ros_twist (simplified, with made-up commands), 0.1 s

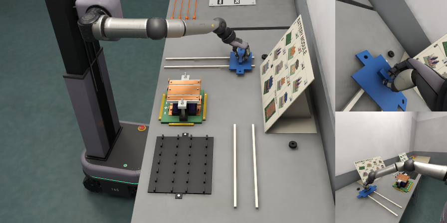R 657 63 32, 0 0 -100, 98 18 0, 9, tips 13 28 104, 17 50 105, 3 50 105, -10 49 102. Base. Camera 907 -1632 1263, -26 70 -67, 96 27 -9

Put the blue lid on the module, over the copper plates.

twist: {linear: {x: 0.000, y: 0.000, z: 0.000}, angular: {x: 0.00, y: 0.00, z: 0.00}}
gripper: {position: 0.000}
thumb: {thumb_x: 0.000, thumb_y: 0.000, thumb_z: 0.000}
index: {index_x: 0.000, index_y: 0.000, index_z: 0.000}
middle: {middle_x: 0.000, middle_y: 0.000, middle_z: 0.000}
ring: {ring_x: 0.000, ring_y: 0.000, ring_z: 0.000}
cmd_vel: {linear: {x: 0.000, y: 0.000}, angular: {z: 0.00}}
